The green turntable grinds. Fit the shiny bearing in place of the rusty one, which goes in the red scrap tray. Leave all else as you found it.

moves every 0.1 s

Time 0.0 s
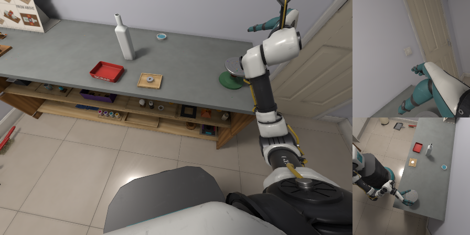C559 R585554388485538591589466530096t515488623i521606624m504606625r487607622l472604602e589604285

R499498499
B497504494
B491513479
B484524461
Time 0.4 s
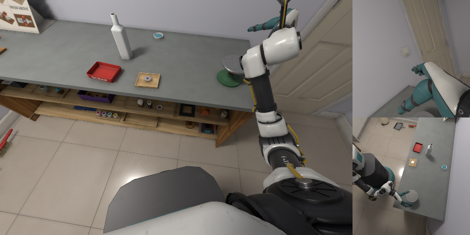C560 R584555387484539591589466530096t515488623i521606624m504606625r487607622l472604602e588603285

B479533448
B478536445
B480532451
B486521466
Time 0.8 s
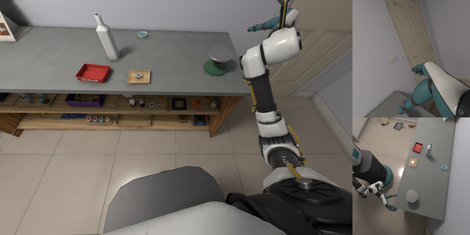C559 R585553388485538591589465530096t515488623i521606624m504606625r487607622l472604602e590604289

B494509485
hold
hold
hold
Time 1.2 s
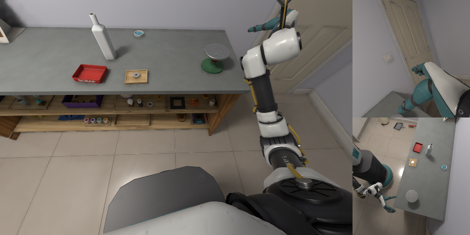C560 R585555388484539591589466530096t515488623i521606624m504606625r487607622l472604602e589603284

hold
hold
hold
hold
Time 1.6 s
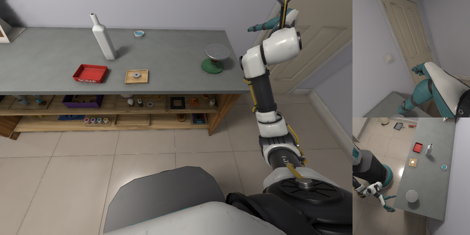C559 R585554388485538591589466530096t515488623i521606624m504606625r487607622l472604602e589604285

hold
hold
hold
R505501503499500503500t500506501i500494501m500493500r500493500l500495503
R511505507497499508500t500512501i500488501m500488500r500488500l500491505
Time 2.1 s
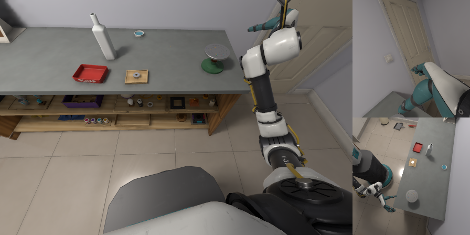C559 R585555388484539591590467530096t515489623i521604625m504605625r488605622l472603603e590603285

R517511512496498513500t500512501i500486501m500488500r500488500l500491504
R519514512495497516500t500512500i500489500m500488500r500488500l501490504
R518517512494498519500t500512500i500489500m500488500r500488500l501492503
R514517510494498519500t500512500i500489500m500488500r500488500l500484502
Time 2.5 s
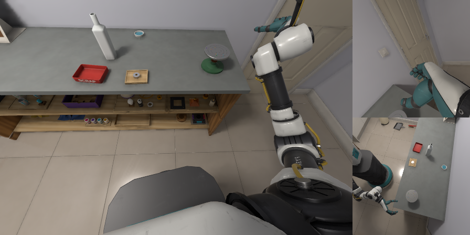C559 R592561393473540587593488534067t515505624i521587626m504588625r488588622l473591609e599596282

R509518508495498519500t500512500i500489500m500488500r500488500l500486501
R506518506496498519500t500511500i500488500m500488500r500488500l500490499
R504517505496499520500t500510500i500489500m500488500r500489500l500492499
R502517505496499520500t500508500i500494500m500495500r500495500l500496500
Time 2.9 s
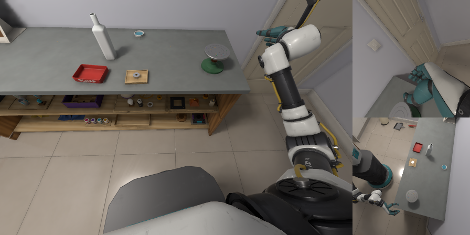C559 R595569396460537584592516537038t515519624i521572626m504573625r488573622l473575609e604592280

R499518504495499519500t500502500i500496500m500496500r500496500l500496500
R498519503496499519500m500499500l500499500
R496518502496499520500t500504499i500496499m500497499
R495518501496499520500t500503500i500500499m500499500
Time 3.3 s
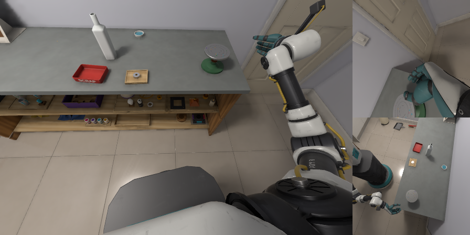C560 R594576398451530582585539536032t515522624i521569626m504570625r488569622l472571609e606590278

R493517500496499519500t500504499i500498499m500499499
R492518500496500519500t500500501i500502500m500501500
R492517500496500520500t500499500
R491517499496500520500
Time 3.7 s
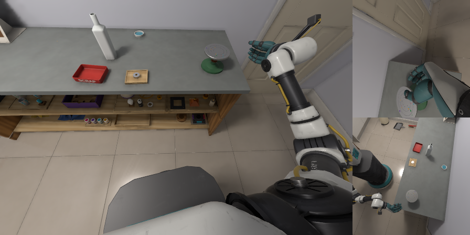C559 R591583399444520580571562534028t515525624i521568625m504569625r488569622l472572609e607590277

R490517499496500520500
R489516498496501519500
R489516498495501519500
R489516497495501519500
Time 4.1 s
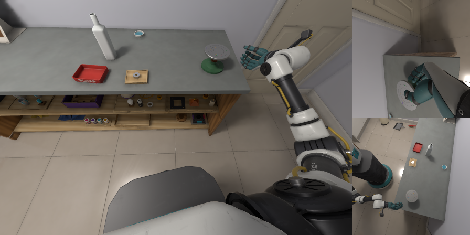C559 R587590399441509580552580529030t515524624i521569625m504569625r488569622l472572609e607590275

R488516497495501520500
R488515497496501520500
R487515497496502519500
R487515496495502519500
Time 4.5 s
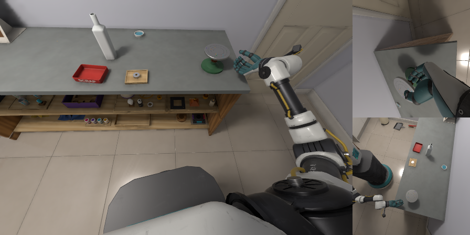C559 R583597398441497581525594522030t515524624i521569625m504569625r488569622l472572609e607592274

R487514496495502519500
R488514496495502519500
R490511496496502516500
R492507497497501511500
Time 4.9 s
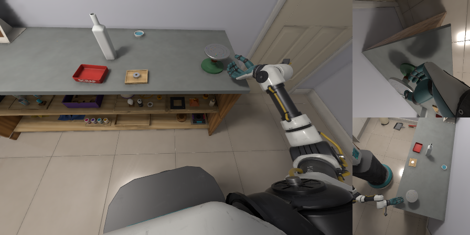C559 R578603397446488583501599515030t515524624i521569625m504569625r488569622l472572609e606594272

R495502498499501506500
R498500498
R499498498500500500500
hold
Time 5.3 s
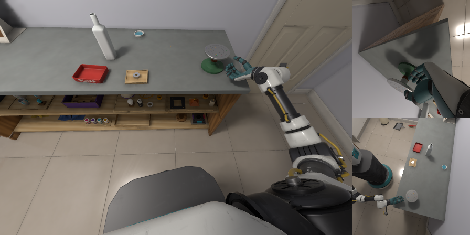C559 R577604397447486584496599514030t515524624i521569625m504569625r488569622l472572609e606595272

R499498499
hold
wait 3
R499496498
R498496497
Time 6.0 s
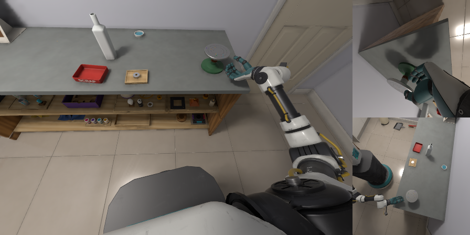C559 R577604397447486584496599514030t515524624i521569625m504569625r488569622l472572609e606595272

hold
hold
hold
R496498506
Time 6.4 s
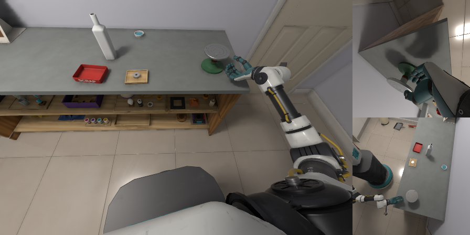C559 R577604397447486584496599514030t515524624i521569625m504569625r488569622l472572609e606594272

R491498514
R486498520
R484498523
R483498524
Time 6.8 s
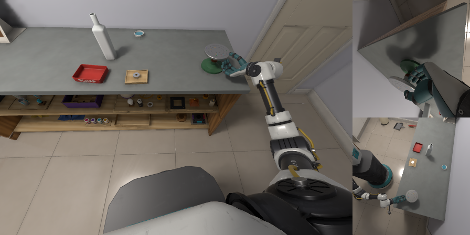C560 R572604405447486584496599514030t515524624i521569625m504569625r488569622l472572609e596601279

R483498524
R485498520
R488497515
R493497508
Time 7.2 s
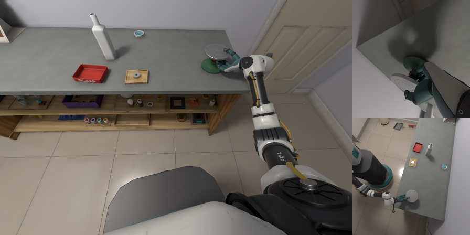C560 R567604413447486584496599514030t515524624i521569625m504569625r488569622l472572609e585603289

hold
hold
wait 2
Rt500504500i500497500m500496500r500495500l500495500
R499498499
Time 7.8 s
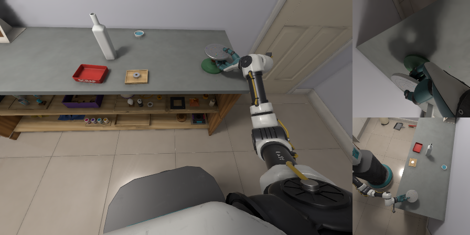C560 R567604413447486584496599514026t515526624i521567625m504567625r488567622l472569609e584603290

Rt500504500m500496500r500495500l500495500
Rt500504500i500497500m500496500r500495500l500495500
Rm500496500r500495500l500495500
Rt500503500i500497500m500496500r500494500l500495500
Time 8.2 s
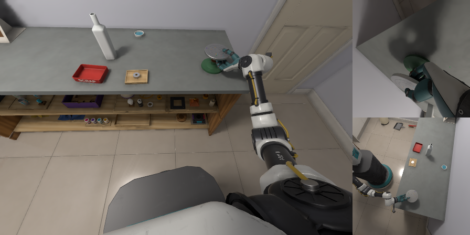C560 R567604413447486584496599514018t515531624i521564625m504563625r487561622l472563609e584603290

Rt500503500i500497500m500501500r500500499l500495500
Rt500504500i500497500r500501499l500495500
Rt500504500i500501500l500495500
Rt500504500i500501500l500495500
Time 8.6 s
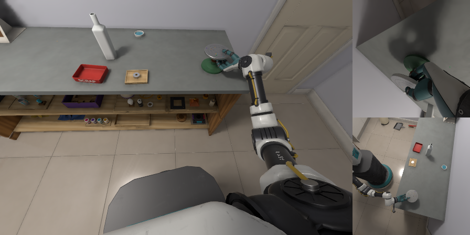C560 R567604413447486584496599514014t515535624i521564625m504564625r487562621l472557609e584603290

Rt500504500l501500500
Rt500504500
Rt500504500
Rt499504500
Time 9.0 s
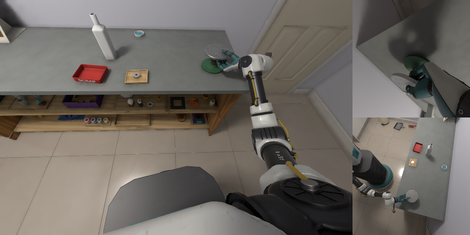C560 R567604413447486584496599514010t516539624i521565625m504564625r487562621l473558610e584603290

Rt499504500
Rt500505498i500497499m500498499l500503500
Rt502516493i500490497m500495498r500498499
Rt504526486i499484495m500492497r501496499l500501499
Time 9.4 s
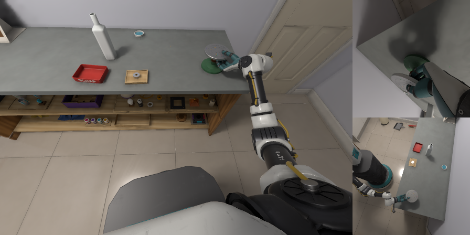C560 R567604413447486584496599514007t515542624i521564625m504563625r487562621l473561610e584603290

R499497499t504528485i499483494m500492497
R499492499t504527486
R499486499r500496499
R500480499
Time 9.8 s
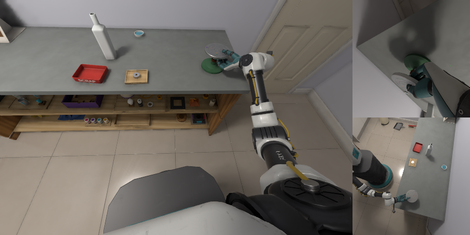C560 R567601413447487584496599514006t516543623i521564625m504563625r488562621l473560609e584603290

R500476498r500495498
R499476498
R499476498
R499478498
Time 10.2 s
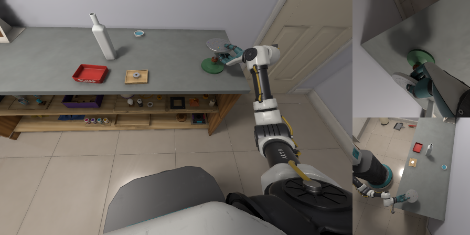C560 R567594413447486584497599514006t516543623i521564625m504563624r487561621l473560609e585601291

R499481499
R499488499
hold
hold
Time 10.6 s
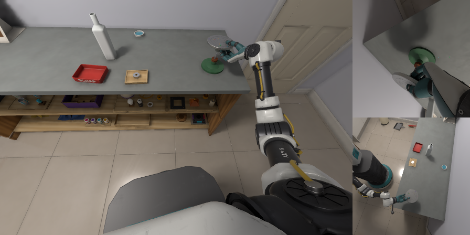C560 R567590413447487584497599514006t516543623i521564625m504563624r487561621l473560609e585599292

hold
R493497495501498501500
R486497490500495501500
R476498484499492500500
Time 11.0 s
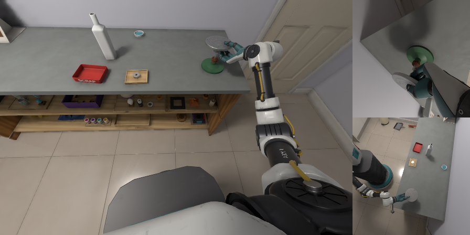C560 R564590411444487582496599513006t516543623i521564625m504563624r487561621l473560609e586600292

R469500480499490500500
R464505477499489500500
R463508476498488501500
R463511476498488501500
